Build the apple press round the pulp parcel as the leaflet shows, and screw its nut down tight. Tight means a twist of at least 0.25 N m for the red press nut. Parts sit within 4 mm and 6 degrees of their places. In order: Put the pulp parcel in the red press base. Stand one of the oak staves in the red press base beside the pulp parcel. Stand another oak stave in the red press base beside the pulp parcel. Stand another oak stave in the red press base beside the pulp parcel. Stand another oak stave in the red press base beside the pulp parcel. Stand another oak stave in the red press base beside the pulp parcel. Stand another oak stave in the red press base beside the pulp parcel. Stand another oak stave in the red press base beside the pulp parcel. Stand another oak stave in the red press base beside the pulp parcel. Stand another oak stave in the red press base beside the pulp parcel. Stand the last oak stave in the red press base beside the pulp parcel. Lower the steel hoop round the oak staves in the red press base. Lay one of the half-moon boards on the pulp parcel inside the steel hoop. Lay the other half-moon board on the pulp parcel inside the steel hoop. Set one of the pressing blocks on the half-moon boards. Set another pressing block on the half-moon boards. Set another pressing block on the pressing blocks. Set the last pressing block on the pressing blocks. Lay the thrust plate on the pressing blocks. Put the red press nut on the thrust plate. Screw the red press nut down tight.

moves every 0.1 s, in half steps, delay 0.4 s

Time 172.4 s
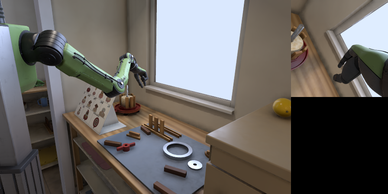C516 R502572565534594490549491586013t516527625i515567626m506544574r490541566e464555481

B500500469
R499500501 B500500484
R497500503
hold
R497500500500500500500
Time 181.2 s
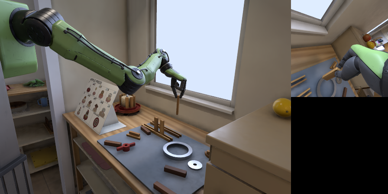C516 R546566481499598480592494462000t515537624i516557626m507545562r490543556e488535436

hold
R496498502
hold
B500500506
B500500515
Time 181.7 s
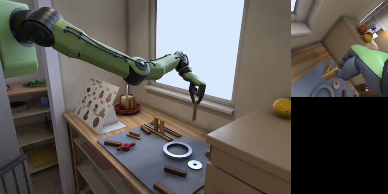C516 R563569469494598483583495444000t515537624i516557626m507545562r490543556e492528438

B500500527
B500500538
R496498504 B500500549
B500500557
R497500503 B500500565
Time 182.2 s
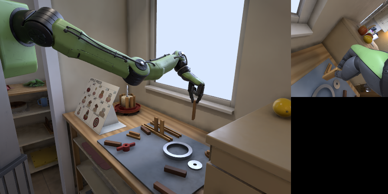C516 R561568472495598483584495446000t515537624i516557626m507545562r490543556e491528440

R498500501 B500500571
B500500577
B500500580
R498498501500498500500 B500500583
B500500583
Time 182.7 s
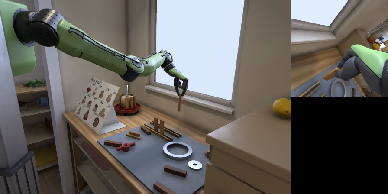C516 R547568505498598483592495462000t515537624i516557626m507545562r490543556e485528460

Rt503512496i502487495 B500500582
B500500580
B500500576
B500500570
B500500562
